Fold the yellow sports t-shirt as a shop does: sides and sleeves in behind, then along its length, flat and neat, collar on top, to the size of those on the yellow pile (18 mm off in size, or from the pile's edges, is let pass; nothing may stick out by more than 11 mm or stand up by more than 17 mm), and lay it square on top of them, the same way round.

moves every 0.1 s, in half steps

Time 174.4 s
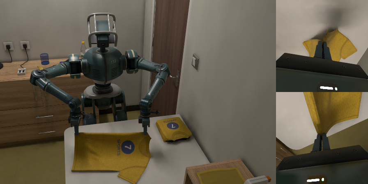C530 R410788606500599487505487401005e347709645 L518788610501599487504487401004e549709681

R501466476492500499500 L502464477493500501500
R500466479494500500500 L501464476492500499500
R501464476494500500500e504480502 L502464475492500499500
R501466476493500501500 L502466477493500498500
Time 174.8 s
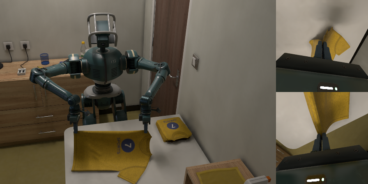C530 R410781601501598482504482402005e347706646 L519780605501598481504481402004e548706681

R501466476493500501500 L502466477493500498500
R499466477493500501500 L501466476492500499500
R501464476492500499500 L501466476493500501500
R502464477492500499500 L502466477493500501500
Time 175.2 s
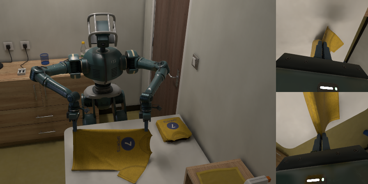C530 R410773596501597476504476403005e347703646 L519773600501597477504476403004e547704681

R500468479494500500500 L502468477494500500500
R500480487 L501478486496500498500
L500492494e494488500
R500500500
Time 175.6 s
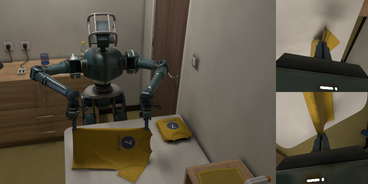C530 R410770593501597475504475403005e348702647 L519770598502597474504474404004e546702680

hold
hold
R500500500
hold
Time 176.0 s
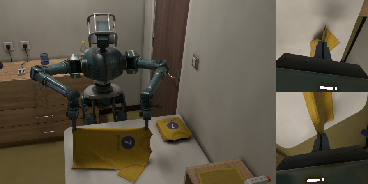C530 R410770593501597475504475403005e348702647 L519770598502597474504474404004e546702680

hold
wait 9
R499514508496500501500 L499514508496500501500
R499528517492500499500 L499528517493500501500
R498534523492500499500 L499536524493500501500
